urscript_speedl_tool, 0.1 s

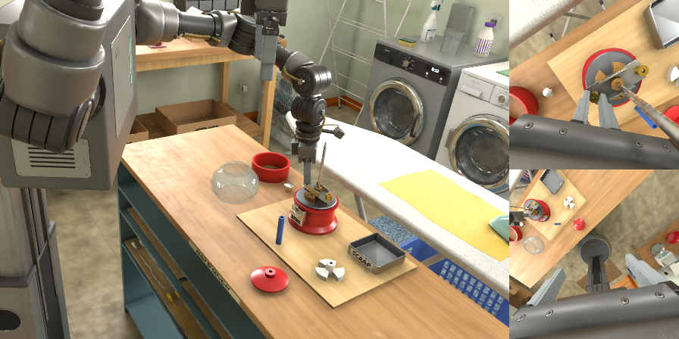R 35 248 824, 0 100 0, 7 0 -100, 110. L 210 695 1224, 12 99 -2, -15 0 -99, 17. Base. Camera 828, 4 49 87, 100 -8 0

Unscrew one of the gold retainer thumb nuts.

speedl(in_tool([0.000, 0.000, 0.000, 0.00, 0.00, 0.00]), a=5) # right
rq_move(0) # right
speedl(in_tool([0.000, -0.001, 0.000, -0.11, 0.00, 0.94]), a=5) # left
rq_move(225) # left
set_base([0.000, 0.000, 0.00])
